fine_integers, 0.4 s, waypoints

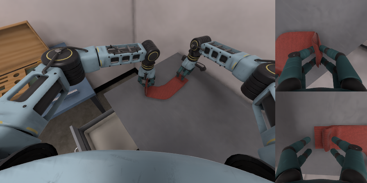R 601 -274 245, 0 0 -100, -70 71 0, 52, tips 18 -34 131, 19 34 131, -19 34 131, -19 -34 131. L 499 -24 275, 0 2 -100, 19 98 2, 1, tips 19 2 130, 19 -15 130, -19 -14 130, -19 3 131. Base. Head 3 58. Camera 123 2 786, 52 3 -85, 5 -100 0
60145,-27449,24513,-11924,29044,33,5208,1826,-3428,13137,1857,3400,13063,-1857,3405,13101,-1857,-3425,13094,49853,-2384,27544,3002,31249,303,111,1857,192,13002,1857,-1540,12972,-1857,-1404,13015,-1857,321,13118,0,0,0,502,10187

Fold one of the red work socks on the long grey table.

60167,-27419,24450,-11925,29044,36,5271,1826,-3484,13130,1857,3468,13067,-1857,3437,13104,-1857,-3525,13091,49030,-5929,27544,3011,31221,443,0,1862,-2302,11212,1857,2199,10494,-1857,2498,10354,-1857,-3598,9742,0,-13,5,497,10167
